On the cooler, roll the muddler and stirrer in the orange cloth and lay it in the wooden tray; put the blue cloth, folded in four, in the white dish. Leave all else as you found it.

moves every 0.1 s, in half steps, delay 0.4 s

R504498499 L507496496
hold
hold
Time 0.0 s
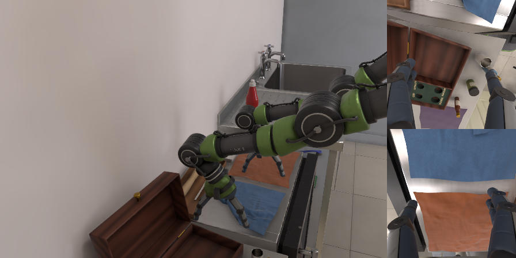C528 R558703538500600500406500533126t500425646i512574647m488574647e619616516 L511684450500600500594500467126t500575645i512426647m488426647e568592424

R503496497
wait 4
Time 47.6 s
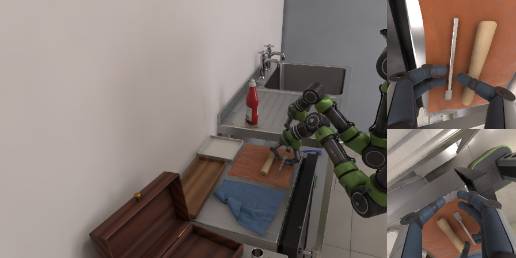C528 R606702602502600499569498427022t500480646i512519647m488519647e675698553 L583711564479597509412477541016t500517630i512484631m488484631e635693476

R499506464 L492486423493500482500
R500502479501494502500 L496492456
L500496482496500495500
hold
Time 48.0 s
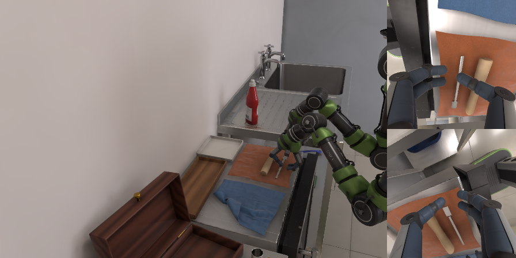C528 R605704592501600500577499437022t500480646i512519647m488519647e681698550 L581706544494600503409493542016t500517630i512484631m488484631e634695469

R502500499 L502498499
hold
Li500499500
Lt500507506i500493506m500493506
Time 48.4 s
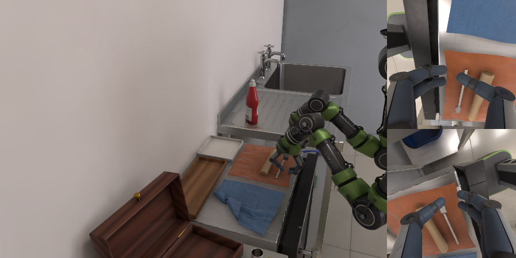C528 R604705589500600500580500440022t500480646i512519647m488519647e684697549 L581705537500600500409500542016t500517630i512484631m488484631e633695466

Lt500525516i500476515m500476515
Lt500545517i500461517m500460517
Lt500547510i500454510m500454510
Li500467503
hold
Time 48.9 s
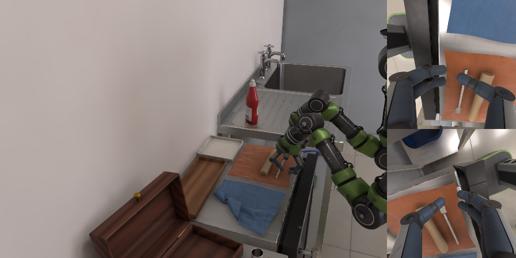C528 R604705589500600500580500440022t500480646i512519647m488519647e684697549 L581705537500600500409500542018t500518631i512483632m488483632e633695467

Lt500509498i500489498m500489498
Lt500505499
Lt500498499i500501499m500502499
Lt500491501i500512503m500512503
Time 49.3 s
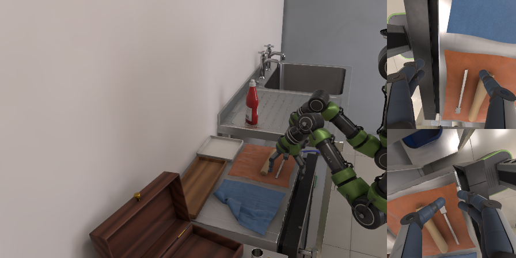C528 R604705589500600500580500440022t500480646i512519647m488519647e684697549 L581705537500600500409500542113t500567647i512437648m488437648e633695467

Lt500474506i500518505m500518505
Lt500474505i500518504m500518504
Lt500474503i500518503m500518503
Lt500477500i500519502m500519502
